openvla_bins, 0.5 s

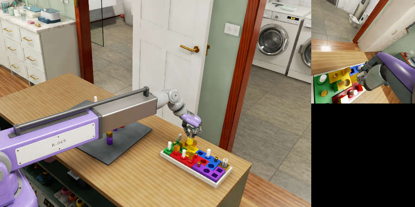R 162 139 1384, -5 86 51, 100 6 0, 7, tips 15 36 122, 24 59 122, 6 58 123, -8 29 64, -17 31 57. Base. Camera 982, 5 -85 -52

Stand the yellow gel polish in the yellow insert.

126 160 148 128 128 128 0 128 128 128 128 128 128 128 128 128 128 128 128 128 128 128 128 128 128
